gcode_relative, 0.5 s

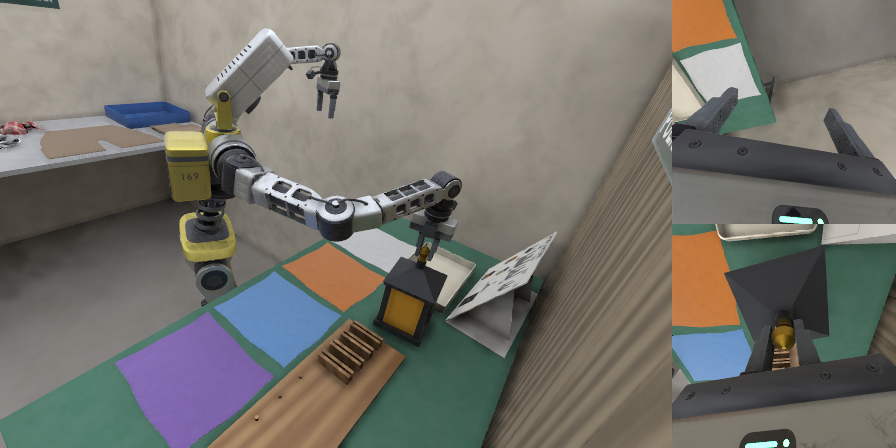R 500 -490 1089, 1 0 -100, 59 -80 1, 25. L 453 190 1312, 0 0 -100, 0 100 0, 110. Base. Camera -99 -1059 1596, 41 76 -50, 91 -41 13

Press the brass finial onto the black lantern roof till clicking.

T1 G91 G1 X-0.6 Y-0.2 Z5.5 A-0.1 B0.2 C0.0 S15.5
